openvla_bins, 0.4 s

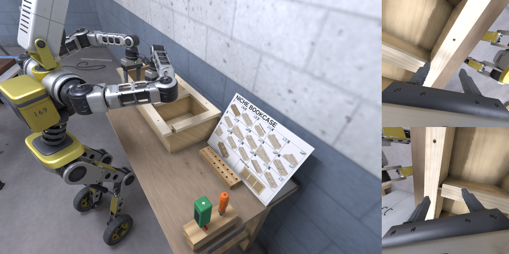R -189 -182 1108, -16 84 53, 57 -36 74, 77. L -329 -266 1195, -13 83 55, -63 36 -69, 70. Base. Camera 810, 1 -75 -66

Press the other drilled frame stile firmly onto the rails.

137 135 120 129 124 124 178 148 153 101 131 117 116 163 128 128 128
